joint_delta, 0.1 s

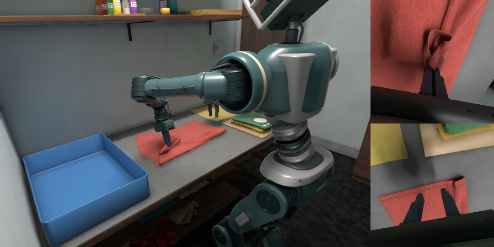R joints 71 26 -82 74 -104 89 -49, 527 -142 84, -6 -2 -100, -99 -12 7, 37. L joints 85 35 -114 77 -76 73 -45, 470 220 39, -25 -3 -97, -96 -11 26, 3. Torso joints 416. Base. Camera -380 723 570, 74 -54 -40, -60 -80 -4

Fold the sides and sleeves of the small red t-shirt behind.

L503510496524483481519515 B500500500
